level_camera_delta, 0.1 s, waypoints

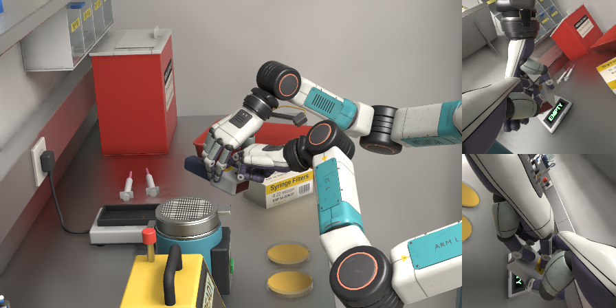R -39 616 1472, -31 94 12, -66 -12 -75, 46, tips 15 15 123, 21 76 123, 4 76 123, -13 65 119, -27 70 108. L 5 633 1432, -43 88 20, 77 47 -43, 0, tips 33 -78 94, 29 -113 114, 5 -29 74, -8 -26 68, -19 -28 64. Camera 1655, -2 36 93, 100 4 0

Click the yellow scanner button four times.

R502494498500499501486t505549477i499467491m501483495r501499500l500500500 L499508500499499498500t500500500i500503501m500500500r500500500l501500502
